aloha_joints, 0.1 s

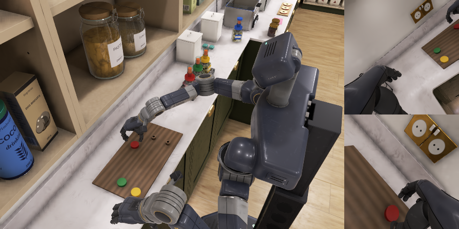R joints 8 74 -80 72 44 -69 50, 592 47 66, 0 -1 -100, 96 27 -1, 53, tips 15 13 124, 24 81 125, 7 81 125, -10 40 66, -21 39 59. L joints 103 71 -39 110 88 -107 -2, 299 458 259, 0 0 -100, -100 0 0, 96, tips 15 12 123, 21 -106 124, 4 -106 125, -13 -107 122, -28 -104 102. Torso joints 626. Base. Camera 37 760 1047, 32 -66 -68, -90 -44 0
[1.797, 1.242, -0.675, 1.926, 1.537, -1.863, -0.043, 1.00, 0.015, 0.012, 0.123, 0.021, -0.106, 0.124, 0.004, -0.106, 0.125, -0.013, -0.107, 0.122, -0.028, -0.104, 0.102, 0.147, 1.285, -1.404, 1.261, 0.764, -1.201, 0.877, 0.55, 0.015, 0.013, 0.124, 0.024, 0.081, 0.125, 0.007, 0.081, 0.125, -0.010, 0.040, 0.066, -0.021, 0.039, 0.059, 0.626, 0.000, 0.000, 0.000]

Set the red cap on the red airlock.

[1.796, 1.243, -0.675, 1.926, 1.536, -1.862, -0.043, 1.00, 0.015, 0.012, 0.123, 0.021, -0.106, 0.124, 0.004, -0.106, 0.125, -0.013, -0.107, 0.122, -0.028, -0.104, 0.102, 0.150, 1.283, -1.404, 1.263, 0.761, -1.199, 0.879, 0.55, 0.015, 0.013, 0.124, 0.024, 0.080, 0.125, 0.007, 0.081, 0.125, -0.010, 0.040, 0.065, -0.021, 0.039, 0.059, 0.626, 0.000, 0.000, 0.000]
